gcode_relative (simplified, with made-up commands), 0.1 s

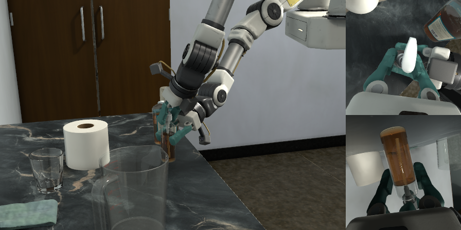R 519 304 65, 59 70 -40, -77 64 -1, 33. L 519 303 118, 43 -35 -83, -64 -77 -1, 21. Camera 419 1305 417, 8 -96 -28, -100 -8 -2

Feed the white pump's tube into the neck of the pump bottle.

T1 G91 G1 X0.0 Y0.0 Z0.0 A0.0 B0.0 C0.0 S23.6
T2 G91 G1 X0.4 Y0.1 Z-0.3 A0.0 B0.0 C0.0 S0.0
